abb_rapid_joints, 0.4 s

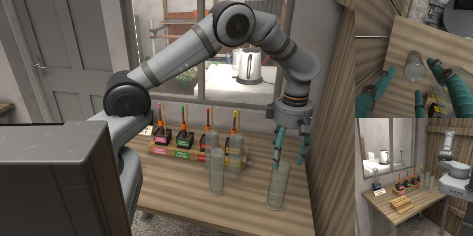R joints 26 50 53 78 -16 58 -136, 310 -503 208, -1 0 -100, -70 71 1, 75. Torso joints 884. Base. Camera -339 -234 723, 87 8 -48, 6 -100 -5
MoveAbsJ [25.6,50.2,52.7,77.9,-15.9,58.0,-135.7], vmax, fine, tool0;
g_MoveTo 74.8;
Set_torso [884.4];
Set_base [0.0,0.0,0.0];

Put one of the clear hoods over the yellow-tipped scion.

MoveAbsJ [24.6,51.6,57.7,78.4,-13.3,51.0,-134.2], vmax, fine, tool0;
Set_base [0.0,0.2,0.0];
